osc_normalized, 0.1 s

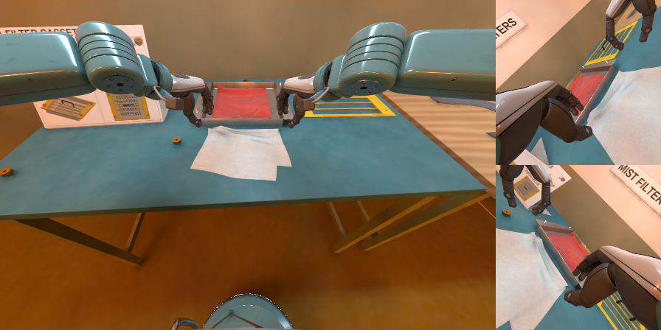R 581 -105 124, 19 7 -98, 91 37 20, 34, tips 15 22 125, 21 71 126, 4 72 126. L 585 123 123, 18 -8 -98, -89 41 -20, 34, tips 15 -22 125, 21 -72 125, 4 -72 126. Base. Head 0 50. Camera 196 0 380, 64 0 -77, 0 -100 0

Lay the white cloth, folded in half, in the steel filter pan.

[-0.048, 0.030, -0.037, -0.020, 0.018, 0.091, -0.17, 0.000, -0.006, 0.000, 0.000, 0.006, 0.000, 0.000, 0.010, 0.000, -0.023, 0.014, -0.037, 0.006, 0.025, 0.018, -0.07, 0.000, 0.000, 0.000, 0.000, 0.000, 0.000, 0.000, 0.000, 0.000, 0.000, 0.000, 0.000, 0.000, 0.000]
